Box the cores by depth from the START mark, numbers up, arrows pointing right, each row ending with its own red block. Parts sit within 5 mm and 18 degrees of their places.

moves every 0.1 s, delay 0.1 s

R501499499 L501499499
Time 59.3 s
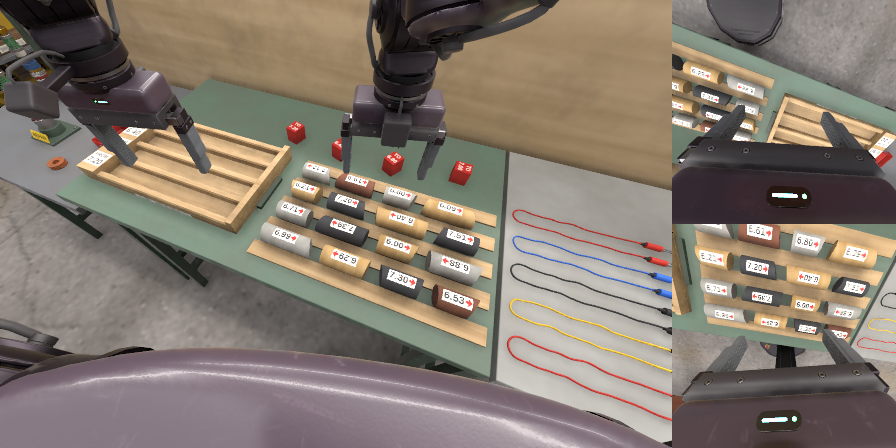C557 R519579328500600500599500488110e560483260 L435572325500600500401500512110e398495258 E507556

R501497499 L501497499
R501491499e499492502 L501490498e501491502
R501483498e499483502 L501482498e501482502
R501476498e499479501 L501476498e502477502
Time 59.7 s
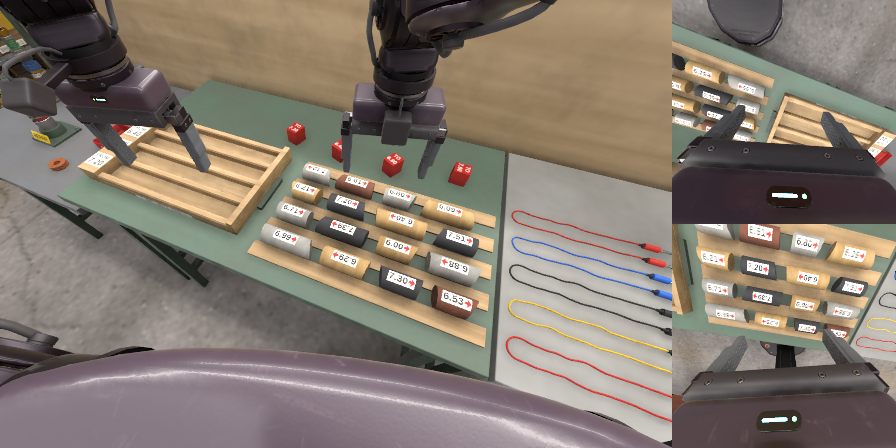C557 R519579328500600500599500488110e560484260 L435571324500600500401500512110e398496258 E507556

R501474498e499479500 L501474498e503477501
R501476499e499480501 L501476499e502478502
R501479499e499480502 L501478499e501479502
R501480499e499481503 L501480499e501479503
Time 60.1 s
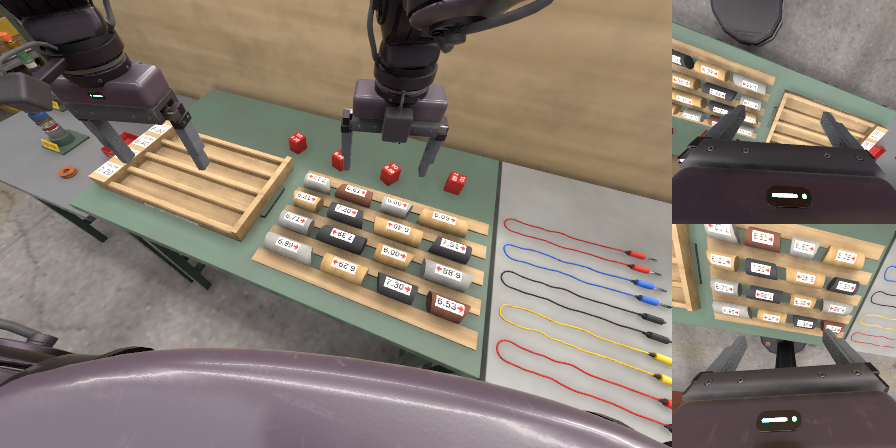C557 R519577328500600500599500488110e560483259 L435570325500600500401500512110e398495258 E507556

R501481499e499481503 L501480499e501480503
R501485498e499482504 L501485498e499482504
R501492498e499488505 L501492498e499488504
hold
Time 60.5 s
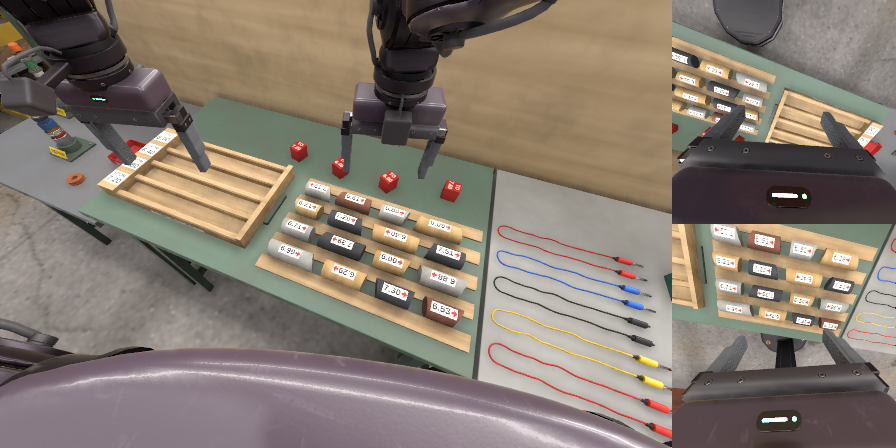C557 R519579328500600500599500488110e560483260 L435572324500600500401500512110e398495258 E507556

hold
hold
L501498499
hold
R501499498
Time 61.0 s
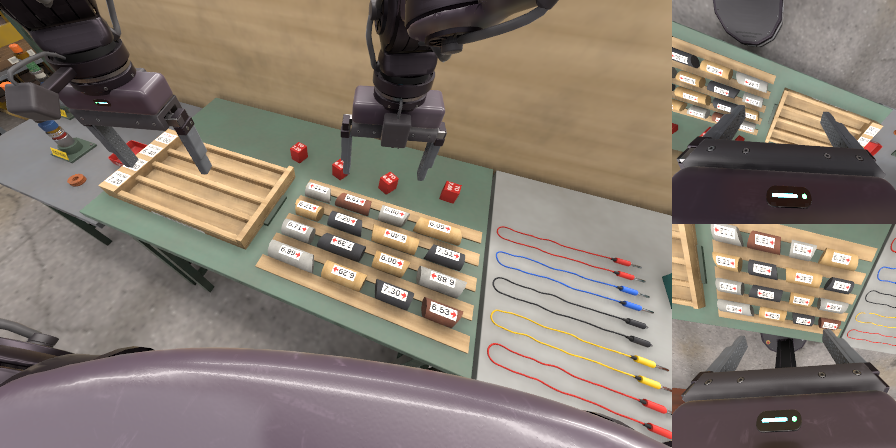C557 R519579328500600500599500488110e560483260 L435572325500600500401500512110e398495258 E507556

R499500497500501501500
R496502496499502502500
R494504495498504503500
R492505494497505504500
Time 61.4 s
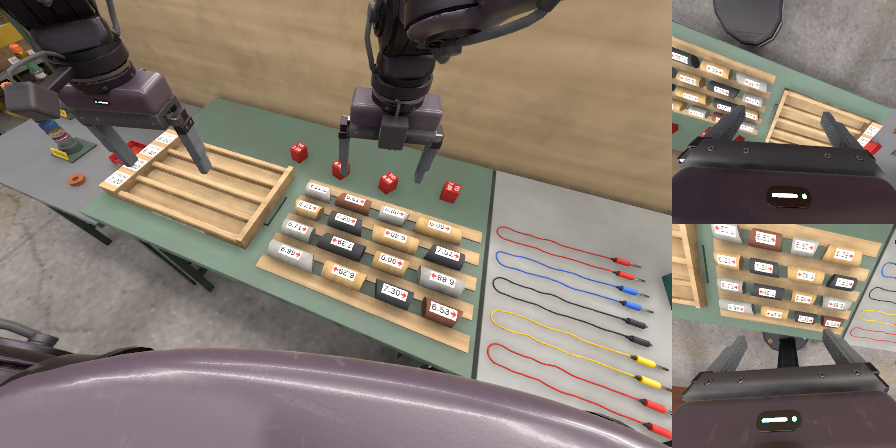C557 R518580327498600499599501486110e560483261 L435572325500600500401500512110e398495258 E507556

R489506492496507505500
R486507490495508505500
R485507489494509506500
R483506488494511507500
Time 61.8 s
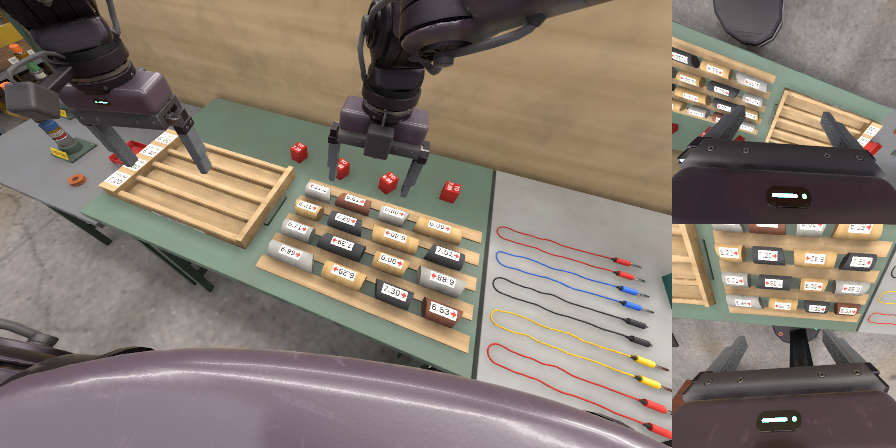C557 R512583324491599493596507475110e564485265 L435572325500600500401500512110e398495258 E507556

R481505486493513508500e520516519
R480504485491515508500
R481503485489516508500
R480501486488518508500
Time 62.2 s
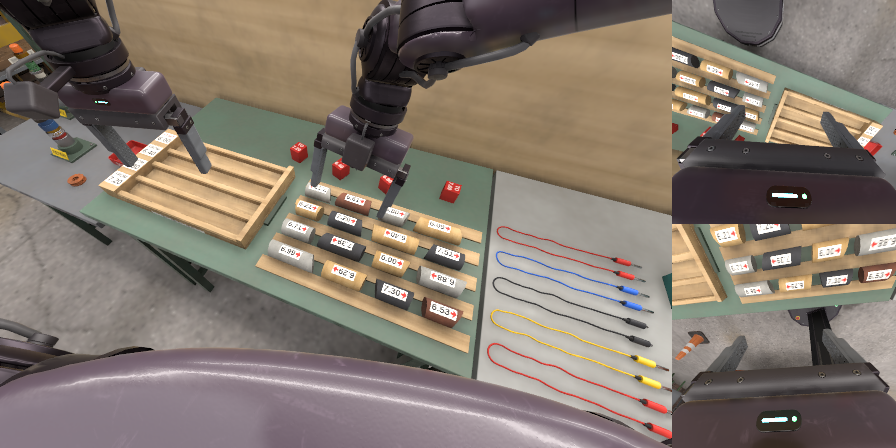C557 R503586319477596484588513454110e572491272 L435572325500600500401500512110e398495258 E507556

R480498486487519509500e524526520
R481496486485521509500e527530519
R484493488483522508500e526532517
R486490491482524508500e526534514
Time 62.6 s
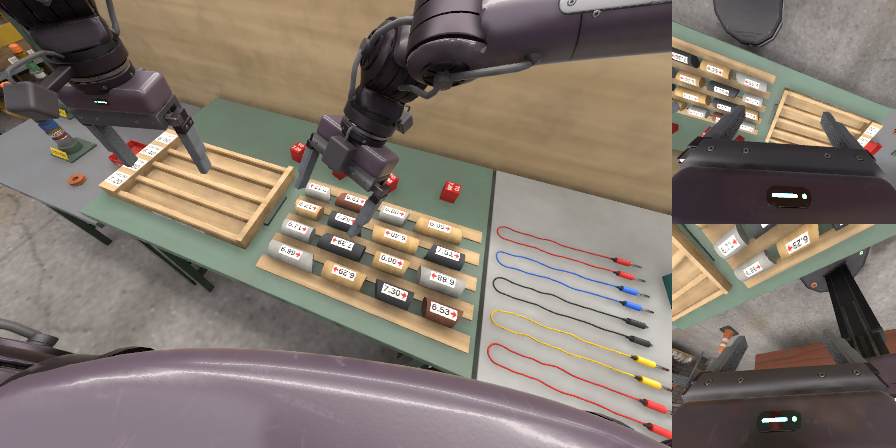C557 R494585313459587474567510427110e583502280 L435572324500600500401500512110e398495258 E507556

R489488494480525507500e527536512
R493487497478526507500e527538509
R497486501476527506500e528540505
R503486504473528505500e528542501
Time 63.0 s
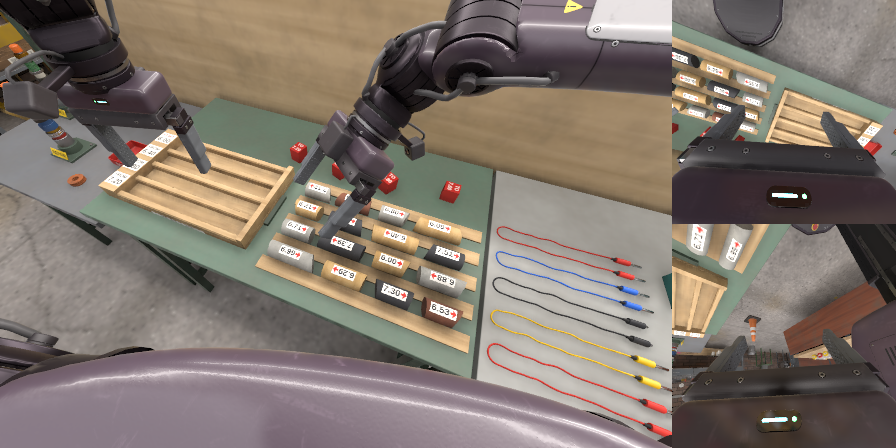C557 R489580312439572468534488407110e595517285 L435572324500600500401500512110e398495258 E507556

R508487508472529505500e528543496
R514489512470530504500e528542491
R520491514468530503500e526542487
R526494516467530503500e525539481
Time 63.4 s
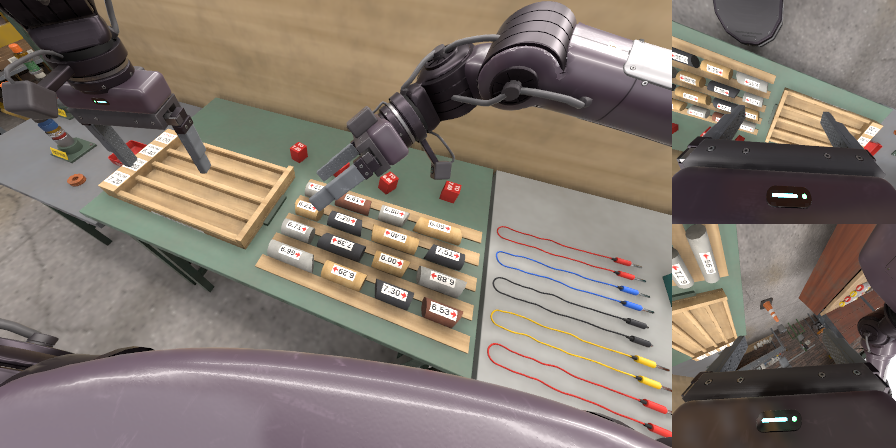C557 R494574316421554472494447415110e608535283 L435572324500600500401500512110e397495258 E507556

R532498518465531502500e524538477
R537503519464531502500e522535473
R542508518463530501500e519530470
R547512516462530501500e518527467
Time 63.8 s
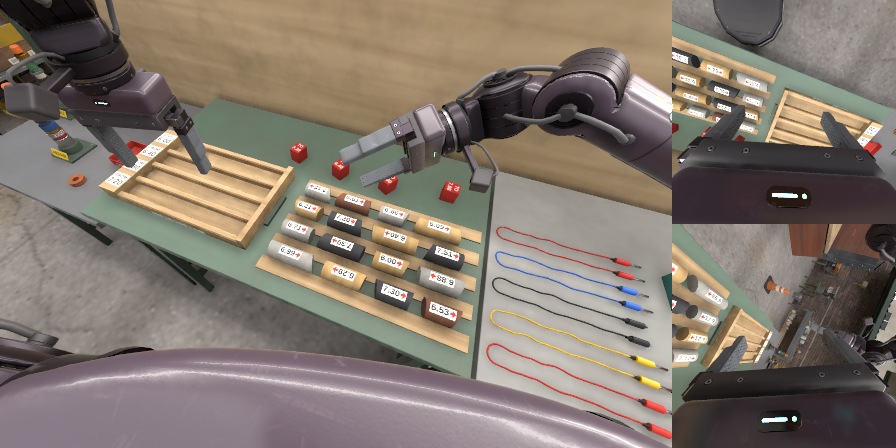C557 R509575325409540488466413465110e618553272 L435572324500600500401500512110e397495258 E507556

R550516513462531501500e517523464
R553519510461531500500e514516462
R555521506461530500500e512508463
R556523502462530500500e511501463
